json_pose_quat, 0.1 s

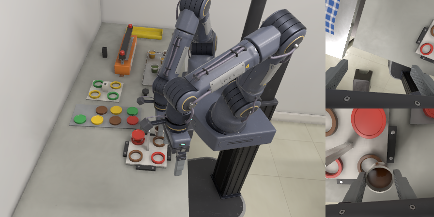R 312 68 79, 0 -1 -100, -17 -98 1, 47. L 372 400 301, 0 0 -100, 0 -100 0, 110. Base. Camera 587 934 962, -23 -73 -65, -97 24 8
{"right": {"position": [0.312, 0.068, 0.079], "rotation": [0.004, 0.996, -0.087, 0.000], "gripper": 0.047}, "left": {"position": [0.372, 0.400, 0.301], "rotation": [0.001, 1.000, 0.000, -0.001], "gripper": 0.110}, "base": [0.000, 0.000, 0.000]}

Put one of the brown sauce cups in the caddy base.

{"right": {"position": [0.316, 0.088, 0.080], "rotation": [0.001, 0.996, -0.087, 0.000], "gripper": 0.045}, "left": {"rotation": [0.000, 1.000, 0.000, 0.000]}}
